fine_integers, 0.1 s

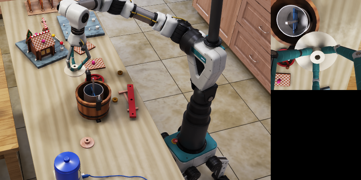R 667 -222 251, 8 -2 -100, 82 -56 8, 23, tips 0 -14 198, 16 10 199, -18 11 199. Base. Camera 1202 1118 1435, -41 -61 -68, -86 50 6
66737,-22172,25134,27225,14408,981,2340,0,-1429,19789,1595,1033,19885,-1809,1068,19924,0,0,0

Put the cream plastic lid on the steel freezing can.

64481,-19629,26053,27236,14458,925,2578,0,1135,18767,-2176,-820,17991,2086,-977,17931,6,-4,3
